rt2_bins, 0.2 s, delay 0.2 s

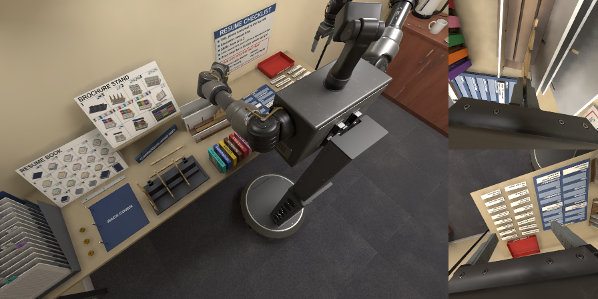R 424 -470 430, 0 0 -100, 0 100 0, 110. L 599 58 142, -1 -18 -98, 100 -5 0, 4. Base. Camera -186 563 1184, 42 -25 -87, -55 -83 -3

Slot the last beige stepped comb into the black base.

0 128 128 128 128 128 128 0 127 129 155 128 128 129 254 128 128 128
